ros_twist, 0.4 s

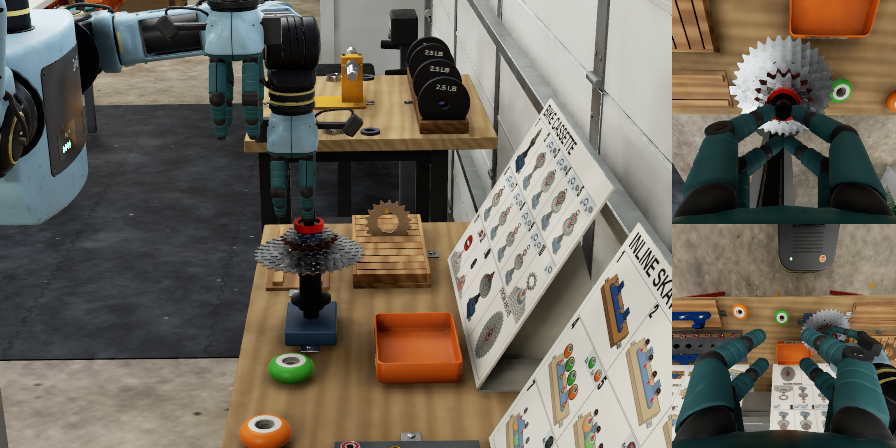R 369 -179 336, 0 0 -100, 0 100 0, 36, tips 19 -26 131, 19 26 131, -19 26 131, -19 -26 131. L 425 -53 182, -1 0 -100, 0 -100 0, 14, tips 18 14 131, 19 -16 131, -19 -6 127, -19 6 127. Base. Camera 502 -1459 682, -1 94 -35, 100 1 -2

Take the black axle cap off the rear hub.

right_twist: {linear: {x: -0.001, y: 0.001, z: 0.000}, angular: {x: 0.00, y: 0.00, z: 0.00}}
right_gripper: {position: 0.036}
right_thumb: {thumb_x: 0.000, thumb_y: 0.000, thumb_z: 0.000}
right_index: {index_x: 0.000, index_y: 0.000, index_z: 0.000}
right_middle: {middle_x: 0.000, middle_y: 0.000, middle_z: 0.000}
right_ring: {ring_x: 0.000, ring_y: 0.000, ring_z: 0.000}
left_twist: {linear: {x: 0.000, y: 0.002, z: 0.001}, angular: {x: 0.00, y: 0.00, z: 0.00}}
left_gripper: {position: 0.000}
left_thumb: {thumb_x: 0.000, thumb_y: -0.001, thumb_z: -0.003}
left_index: {index_x: 0.000, index_y: 0.005, index_z: -0.003}
left_middle: {middle_x: 0.000, middle_y: 0.004, middle_z: -0.003}
left_ring: {ring_x: 0.000, ring_y: -0.004, ring_z: -0.003}
cmd_vel: {linear: {x: 0.000, y: 0.000}, angular: {z: 0.000}}
